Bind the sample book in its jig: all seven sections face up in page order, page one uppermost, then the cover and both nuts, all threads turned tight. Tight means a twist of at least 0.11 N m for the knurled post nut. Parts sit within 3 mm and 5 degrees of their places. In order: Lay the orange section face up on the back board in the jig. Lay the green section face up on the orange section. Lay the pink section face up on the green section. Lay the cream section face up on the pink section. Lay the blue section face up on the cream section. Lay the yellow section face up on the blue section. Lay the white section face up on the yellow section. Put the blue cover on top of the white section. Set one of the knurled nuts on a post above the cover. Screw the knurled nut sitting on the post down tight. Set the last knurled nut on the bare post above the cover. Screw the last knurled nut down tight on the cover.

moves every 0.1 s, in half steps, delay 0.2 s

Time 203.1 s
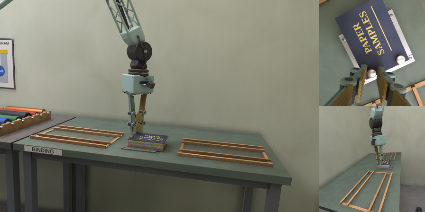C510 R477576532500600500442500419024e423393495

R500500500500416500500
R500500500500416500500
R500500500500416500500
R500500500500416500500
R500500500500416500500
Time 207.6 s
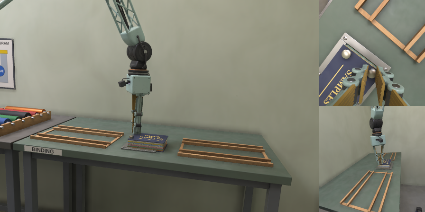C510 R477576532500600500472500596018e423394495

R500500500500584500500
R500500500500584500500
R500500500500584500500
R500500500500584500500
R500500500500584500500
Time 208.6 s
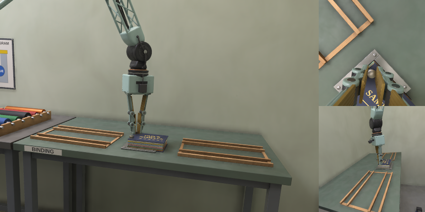C510 R477576532500600500594500534018e423394495

R500498500500586500500
R499498498500584500500
R500498500500584500500
R500498500500584500500
R500498500500584500500
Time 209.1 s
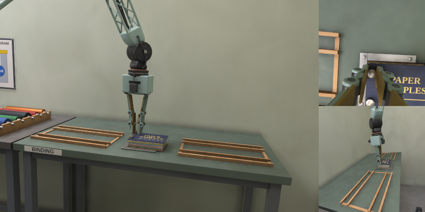C510 R477576532500600500591500459018e423394495

R500498500500584500500
R500498500500584500500
R500498500500584500500
R500498500502584499500
R500498500500584500500
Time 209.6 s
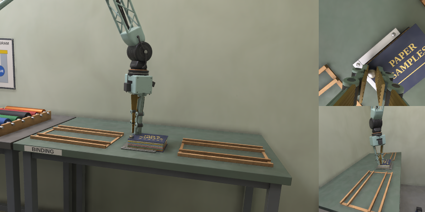C510 R478576532500600500537500407018e423394495

R500498500500584500500
R500500500500584500500
R500498500500584500500
R500498500500586500500
R500498500500584500500
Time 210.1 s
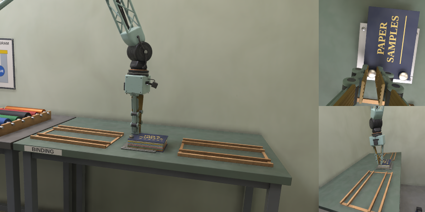C510 R477576532500600500463500407018e423394495

R500498500500584500500
R500498500500584500500
R500498500500584500500
R500498500500584500500
R500498500500584500500
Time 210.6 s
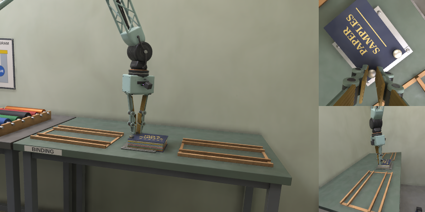C510 R478576532500600500409500459018e423394495

R500498500500584500500
R500498500500584500500
R500498500500584500500
R500498500500584500500
R500498500500570500500
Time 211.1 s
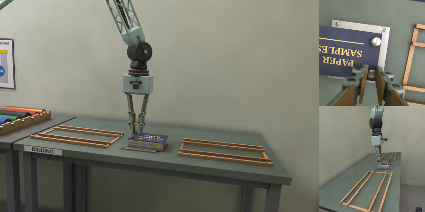C510 R478576532500600500406500534018e423394495

R500498500500538500500
hold
hold
hold
hold
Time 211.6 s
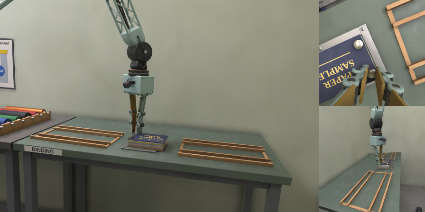C510 R477576532500600500427500568018e423394495

hold
R500496500
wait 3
R500498500499500498510
R500498500499500498507
hold
hold
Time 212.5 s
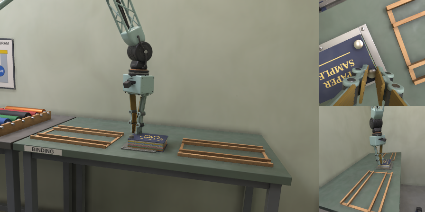C510 R478576532500600500426500568020e423393495

R498500501500484500500
R498500501500452500500
R500500500500426500500
R500500500500416500500
R500500500500416500500
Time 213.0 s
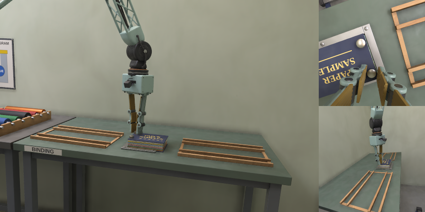C510 R477576532500600500413500550025e422393495

R500500500500416500500
R500500500500416500500
R500500500500416500500
R500500500500416500500
R500500500498416501500
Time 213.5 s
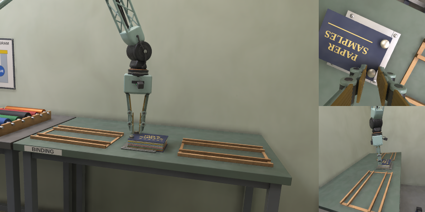C510 R477576532500600500403500476025e422393495

R500500500498416501500
R500500500500416500500
R500500500500416500500
R500500500500416500500
R500500500500416500500
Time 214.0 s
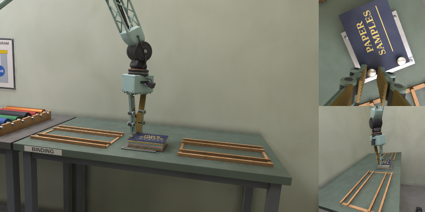C510 R477576532500600500447500415025e423393495

R500500500500416500500
R500500500500416500500
R500500500500416500500
R500500500500416500500
R500498500500416500500
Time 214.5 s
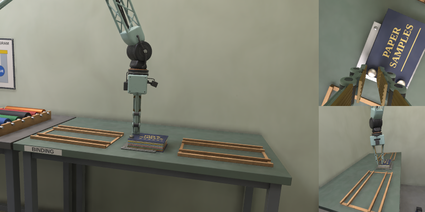C510 R477576532500600500521500402025e423393495

R500500500500416500500
R500500500500416500500
R500500500500416500500
R500500500500416500500
R500500500500416500500
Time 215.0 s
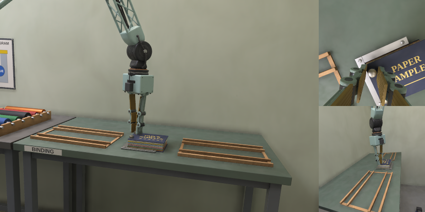C510 R477576532500600500583500444025e423393495

R500500500500416500500
R500500500500416500500
R500498500500416500500
R500500500500416500500
R500500500500416500500
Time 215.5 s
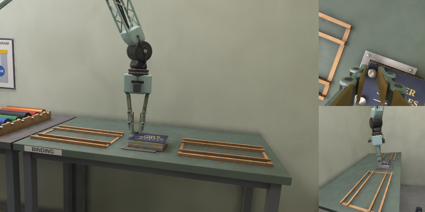C510 R477576532500600500598500517025e423393495

R500500500500416500500
R500500500500416500500
R500500500500416500500
R500500500500416500500
R500500500500416500500
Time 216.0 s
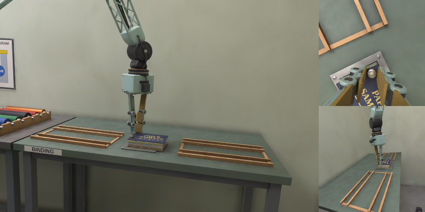C510 R477576532500600500559500581025e423393495

R500498500500416500500
R500500500500416500500
R500500500500416500500
R500500500500438500500
R500500500500470500500
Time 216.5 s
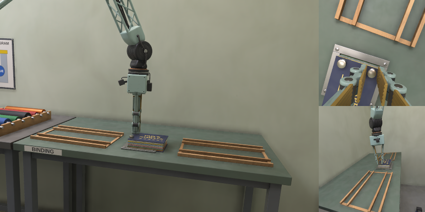C510 R477576532500600500486500599025e422393495

hold
hold
hold
hold
hold
R500502500
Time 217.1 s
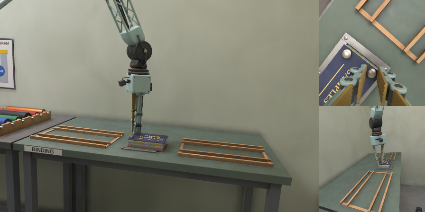C510 R477576532500600500466500594025e422393495

hold
hold
hold
R500500500500500500487
hold
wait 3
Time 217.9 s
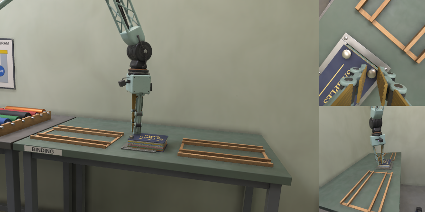C510 R477576532500600500466500594019e423393495

hold
R500500500500508500500
R500500500500538500490
R500500500500568500500
R500500500500582500500
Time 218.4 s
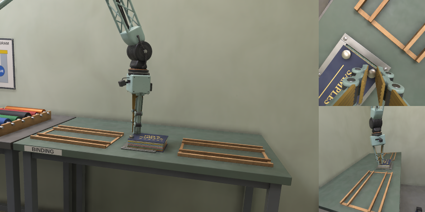C510 R477576532500600500476500597018e423393495

R500500500500584500500
R500500500500584500500
R500500500500584500500
R500500500500584500500
R499500498500584500500
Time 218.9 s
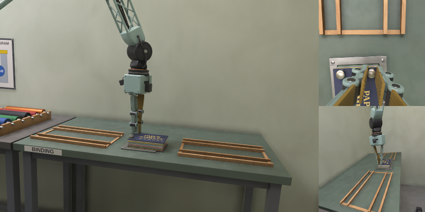C510 R477576532500600500550500587018e423394495

R499500498500584500500
R500500500500584500500
R500500500500584500500
R500500500500584500500
R500500500500584500500
